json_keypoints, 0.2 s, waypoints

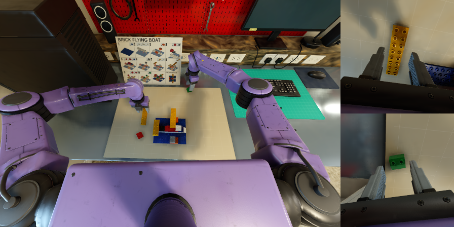R 640 -150 60, 0 0 -100, -97 -23 0, 48. L 454 157 62, 0 0 -100, -5 -100 0, 48. Base. Head -1 63. Camera 113 -1 684, 45 -1 -89, -2 -100 0
{"right": {"points": [640.5, -149.4, 179.8, 673.3, -141.9, 59.7, 607.3, -157.3, 59.8]}, "left": {"points": [453.9, 156.8, 182.2, 452.4, 122.9, 62.2, 455.6, 190.6, 62.1]}, "base": [0.0, 0.0, 0.000], "head": [-0.022, 1.102]}

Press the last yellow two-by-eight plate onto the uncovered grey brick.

{"right": {"points": [640.4, -148.8, 179.7, 672.6, -141.5, 59.5, 606.7, -157.3, 60.0]}, "left": {"points": [454.8, 157.9, 172.9, 453.6, 124.3, 52.9, 456.7, 192.0, 53.0]}, "head": [-0.022, 1.100]}
